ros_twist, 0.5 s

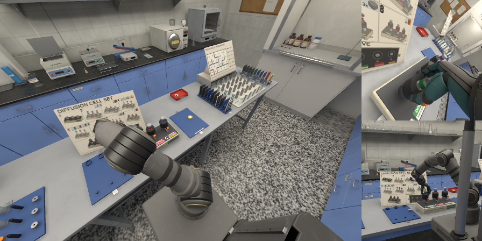R 489 65 124, 1 0 -100, 21 -98 0, 46, tips 10 10 104, 18 68 106, 3 69 105. Base. Camera 2 111 697, 54 -42 -73, -61 -79 0

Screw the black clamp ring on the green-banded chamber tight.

twist: {linear: {x: -0.003, y: 0.000, z: -0.002}, angular: {x: 0.00, y: 0.00, z: -0.92}}
gripper: {position: 0.029}
thumb: {thumb_x: 0.007, thumb_y: 0.000, thumb_z: -0.002}
index: {index_x: 0.000, index_y: 0.000, index_z: 0.000}
middle: {middle_x: 0.000, middle_y: -0.001, middle_z: -0.002}
cmd_vel: {linear: {x: 0.000, y: 0.000}, angular: {z: 0.000}}
